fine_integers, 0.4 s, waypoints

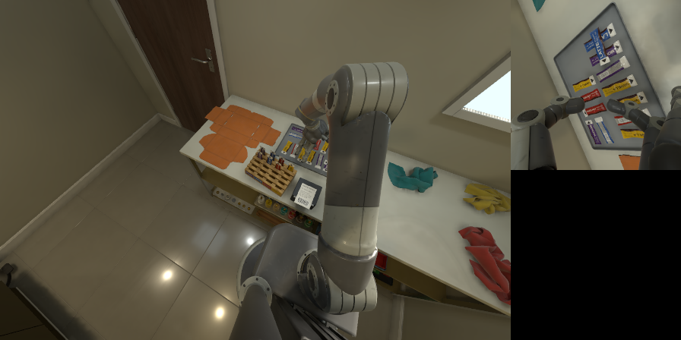R 666 114 945, 31 -37 -88, -73 50 -47, 35, tips 0 -30 158, 30 124 157, 0 28 160, -30 123 159. Base. Camera 0 184 1658, 45 21 -87, 41 -91 0
66550,11391,94516,-13316,26136,-7329,3477,0,-3007,15785,3034,12434,15682,0,2800,16032,-3034,12308,15852,0,0,0

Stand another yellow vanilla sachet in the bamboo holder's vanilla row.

69989,8841,91346,-5993,29390,-2804,3479,0,-2994,15788,3034,12439,15677,0,2740,16020,-3034,12511,15657,-11,1,2
